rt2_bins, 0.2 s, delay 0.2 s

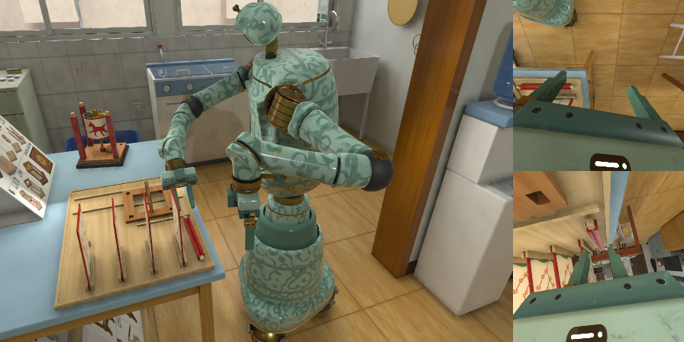R 399 222 78, -19 77 -61, -97 -24 -1, 34. L 239 486 176, 1 -1 -100, 0 100 -1, 110. Base. Camera 330 1170 717, -14 -86 -48, -99 16 2

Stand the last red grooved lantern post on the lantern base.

0 128 128 118 128 128 128 176 128 128 128 128 128 128 0 128 128 128
